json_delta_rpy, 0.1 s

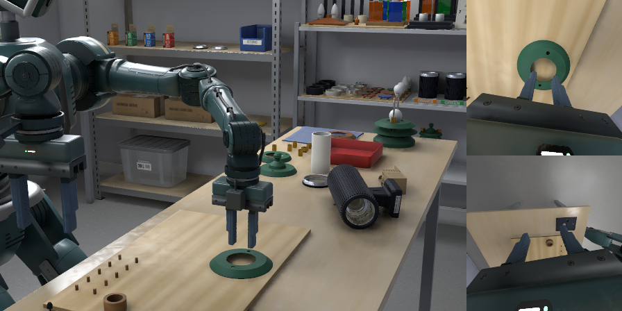R 444 -408 988, 0 0 -100, -99 -17 0, 61. L 560 13 815, -1 0 -100, 100 1 -1, 31. Base. Camera 1022 -1062 1311, -39 88 -27, 91 41 -1

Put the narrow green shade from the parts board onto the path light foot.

{"left": {"position": {"x": 0.0, "y": -0.3, "z": -0.8}}}
